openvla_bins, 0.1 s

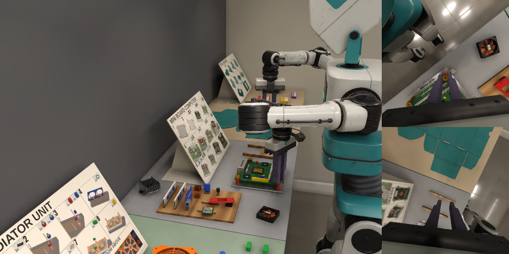R 360 -60 1676, 3 93 36, 100 0 -10, 26. L 326 192 1345, 3 93 35, -74 26 -62, 18. Base. Camera 722, -3 -93 -36

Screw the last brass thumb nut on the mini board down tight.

128 128 128 128 128 128 52 128 128 128 129 170 143 27 128 128 128
